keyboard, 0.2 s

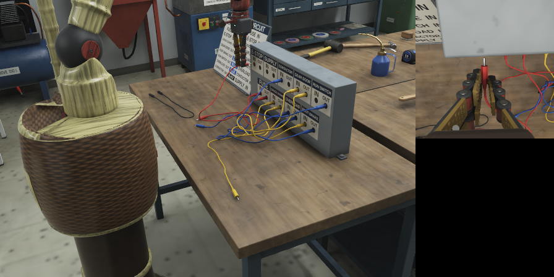R 104 521 1602, 0 100 0, 37 0 -93, 10. Base. Camera 716, -3 47 88, 100 7 0

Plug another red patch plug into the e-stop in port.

> d1 f1 w1 x10
